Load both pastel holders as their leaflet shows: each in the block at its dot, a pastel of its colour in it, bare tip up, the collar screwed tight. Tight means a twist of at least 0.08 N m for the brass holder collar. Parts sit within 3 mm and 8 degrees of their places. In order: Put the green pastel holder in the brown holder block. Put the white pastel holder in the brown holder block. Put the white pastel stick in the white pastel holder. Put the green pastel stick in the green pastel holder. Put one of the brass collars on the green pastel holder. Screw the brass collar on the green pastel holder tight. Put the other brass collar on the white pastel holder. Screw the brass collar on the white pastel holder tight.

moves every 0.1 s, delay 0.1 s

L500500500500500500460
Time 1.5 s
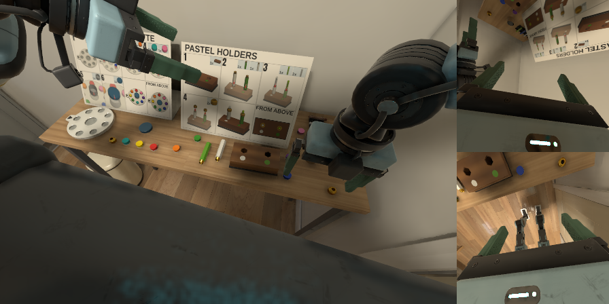C555 R548585289500600500595500470110e586478247 L484540326570558542458487590110e384554302 E517555

L499500502498498500460
L497499504495496500460
L495497508492494501460
L493496512489493501460
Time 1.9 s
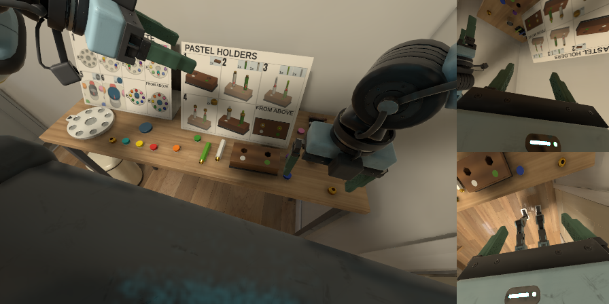C555 R548585289500600500595500470110e586478247 L484540327568560541454491588067e384553303 E517555

L492496513487492501500
L492498513486491503500
L494501511487490507500
L497504508488490509500
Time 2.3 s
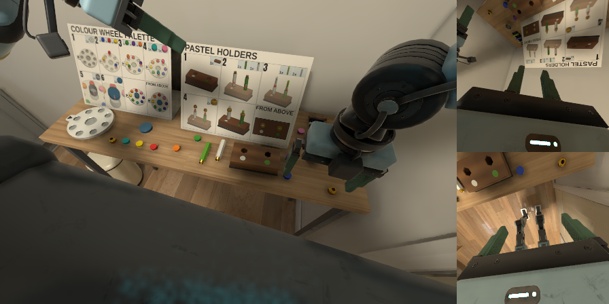C555 R548585289501600500595500470110e586478247 L480539332561570537443506582034e388551306 E517555

L500508504491490512500
L503513500493491514500e520486514
L505517497496492515500e519483512
L506522495499492516500e518482510
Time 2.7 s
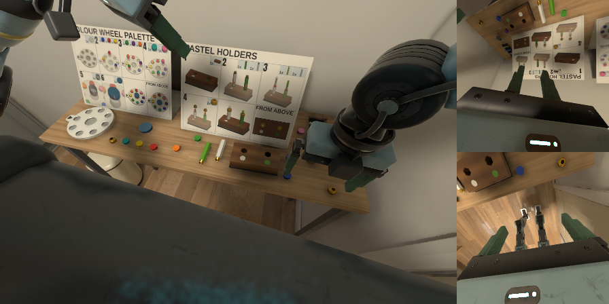C555 R548585289501600500595500470110e586478247 L481543334542584534431505572034e397546313 E517555

L507528493501492516500e516481508
L508534492503492516500e515478506
L507541492505492513500e514481504
L506546493506491509500e511487503
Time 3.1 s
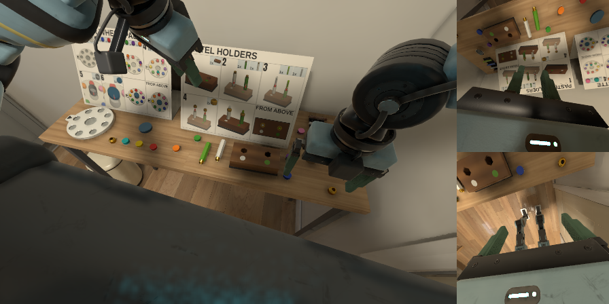C555 R548585288500600500595500470110e586478247 L484557331516591539423486563034e404537316 E517555

L503550496506491505500e509501504
L500550498506491500500
L498551500505492496500
L497550502505492493500
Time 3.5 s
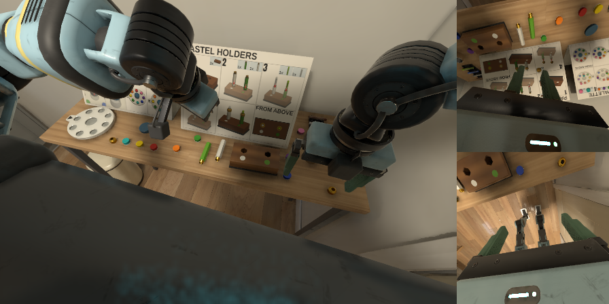C555 R548586289500600500595500470110e586479247 L485579330505587549416477550034e408538318 E517555

L496550503504492491500
L494550504504492490500
L493550505503493489500e482530488
L493550506503493488500e480527486
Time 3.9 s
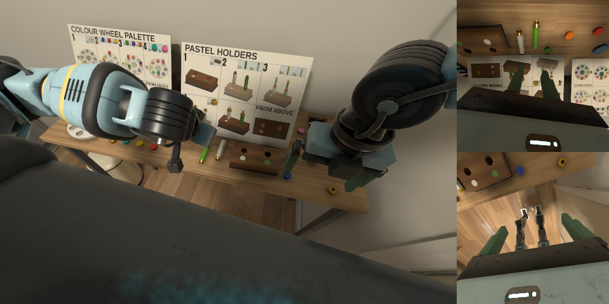C555 R548585289500600500595500470110e586478247 L483601331510583555408486538034e403552316 E517555

L494545506503493489500
L495539506502494490500
L497532505501495494500
L499523505
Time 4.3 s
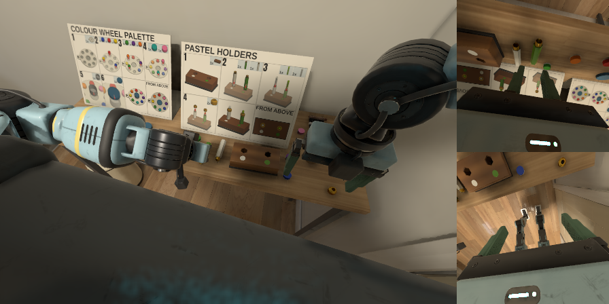C555 R548585289500600500595500470110e586478247 L480620334516579559404499528034e397563310 E517555

L501514504500499499500
hold
hold
hold
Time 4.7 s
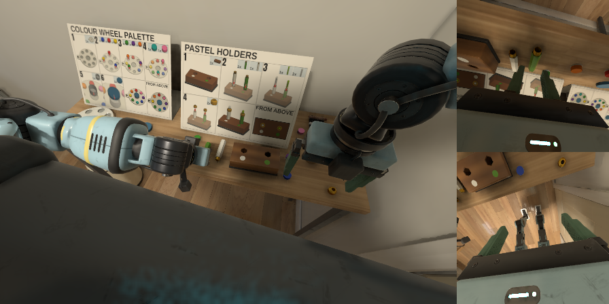C555 R548585289500600500595500470110e586478247 L480625335516579559403500526034e397567309 E517555

hold
L501507502500499500500
L501514505
L501518506500499500500e506505502
L501518505500499500500
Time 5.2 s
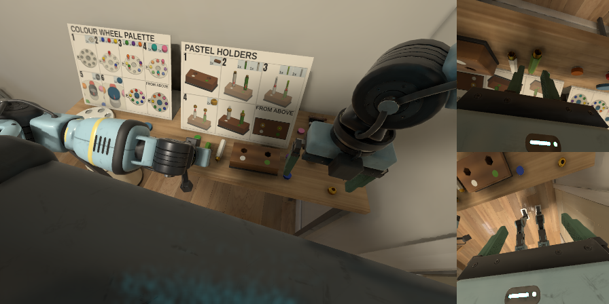C555 R548585289500600500595500470110e586478247 L480628336516579560403500525034e397569309 E517555

L501515504500499500500
L500511503
L500506502
hold
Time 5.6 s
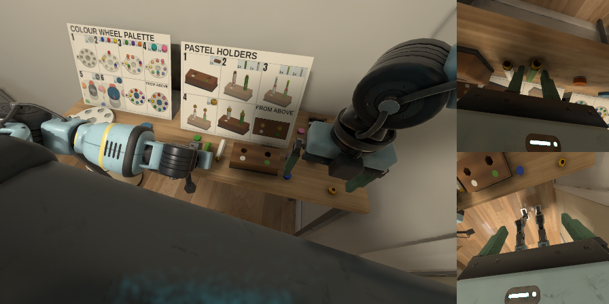C555 R548585288500600500595500470110e586478247 L480634338515579560403500524034e399571309 E517555

hold
L501500500500500500466
hold
hold
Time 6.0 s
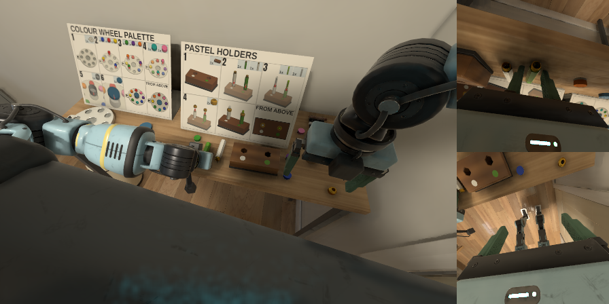C555 R548585288500600500595500470110e586478247 L481635338515579560403500524033e399571309 E517555

hold
hold
hold
L500488500
L500478500499499498500
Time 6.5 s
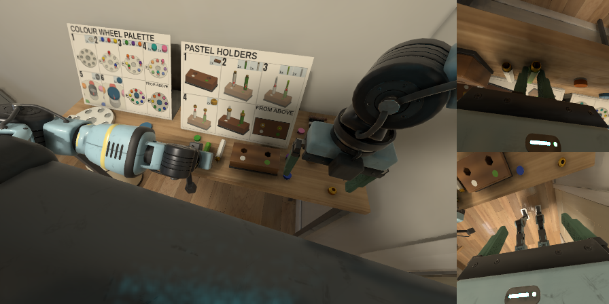C555 R548585288500600500595500470110e586478247 L481634338515579560403500524020e399571309 E517555

L503475500496496494500
L506477499494494490500
L510480499492492487500e495491500
L511483499492492486500e497492500
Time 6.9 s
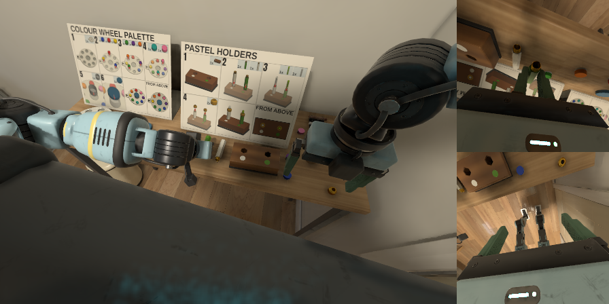C555 R548585288500600500595500470110e586478247 L483624338520581556402512517020e397567309 E517555

L513484499491492487500
L514486498490492487500
L516487499491492487500
L517487499491492488500
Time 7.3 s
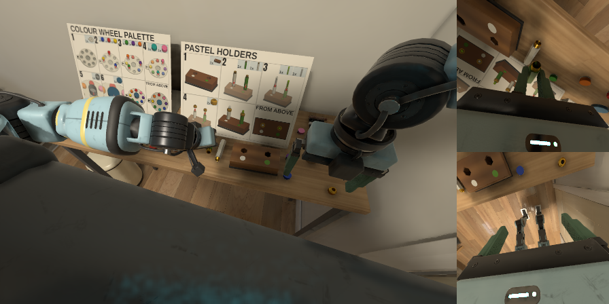C555 R548585288500600500595500470110e586478247 L489617337530583547406533501020e396565309 E517555

L518488498489492488500
L518490498489492488500
L518491498489491489500
L519491498489491489500e508500504
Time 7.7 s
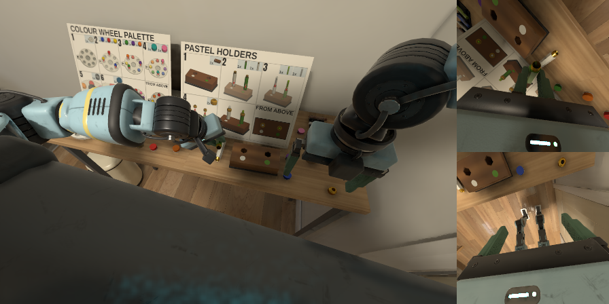C555 R548585288500600500595500470110e586478247 L496612337540583539414549483020e398566310 E517555

L520492498488492489500
L521492498488492489500
L520494498488492490500
L521494498487492491500
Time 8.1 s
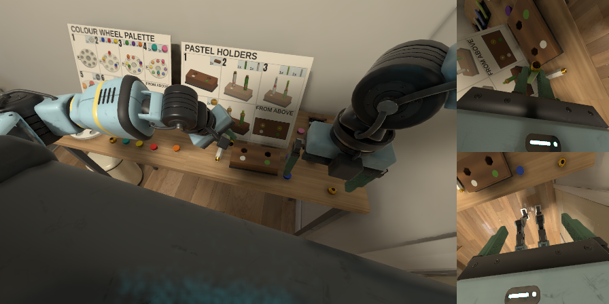C555 R548585289500600500595500470110e586478247 L505609336549582529427557463020e402567312 E517555

L521495498486492491500
L521496498487492491500
L520497498487492491500e511505504
L520497498486492492500e511504504
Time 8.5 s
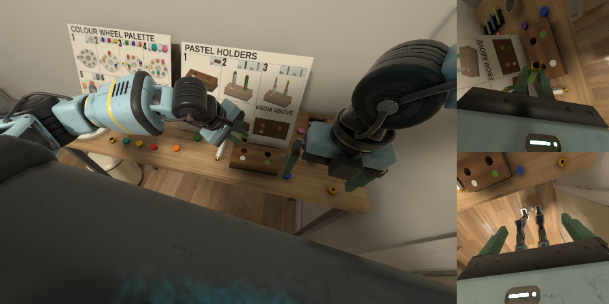C555 R548585289500600500595500470110e586478247 L515607335557580519440557443020e407570314 E517555

L519497498485492493500
L519497497485493493500
L518499497485493493500
L517498498485493493500
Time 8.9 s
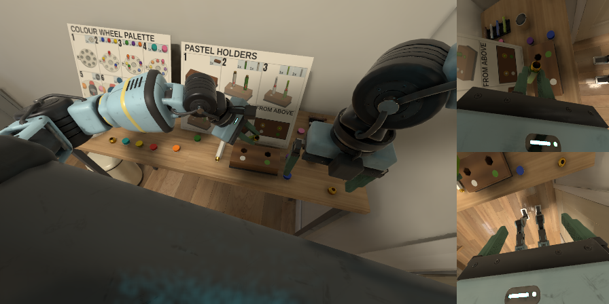C555 R548585289500600500595500470110e586478247 L523606334564576509454547425020e413572315 E517555

L517498498485493494500
L516499498485493495500
L515499498484494495500
L513500498484494495500
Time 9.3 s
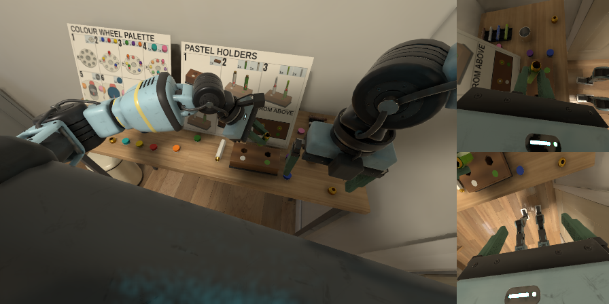C555 R548585289500600500595500470110e586478247 L530605333570571499466532411020e418576316 E517555

L512500498484494496500
L510500498484494496500
L508502498485495497500
L506504499488496497500
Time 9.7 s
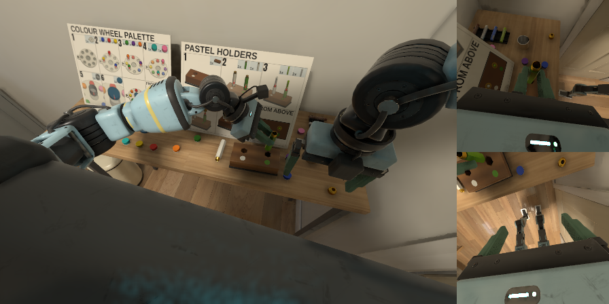C555 R548585289500600500595500470110e586478247 L535605333575565488476511404020e422580315 E517555

L503507499492497498500
L501511498495498499500
L500508499
L500503500499500500500
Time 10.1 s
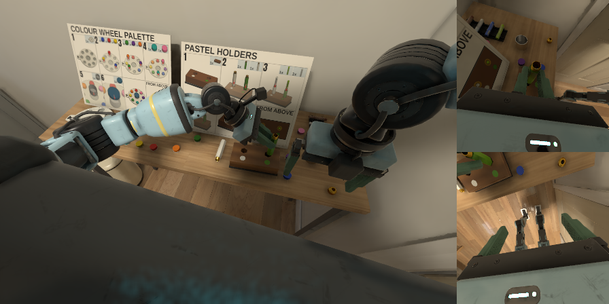C555 R548585289500600500595500470110e586478247 L536608332577561484480501402020e423583314 E517555

hold
hold
hold
L499501502
L499503503501499501500
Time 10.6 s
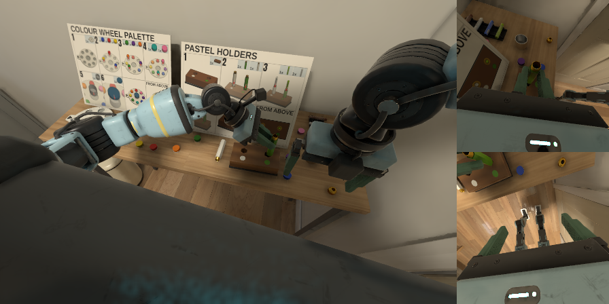C555 R548585289500600500595500470110e586478247 L536609332577561484480500402020e423584313 E517555

L499505503
L500505502
L500506501
L500505500
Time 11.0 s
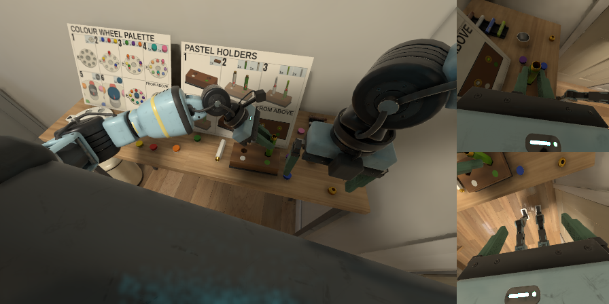C555 R548585289500600500595500470110e586478247 L536611333577562485480500402020e423584313 E517555

L500505500
L500505500
L501506500
L501505500
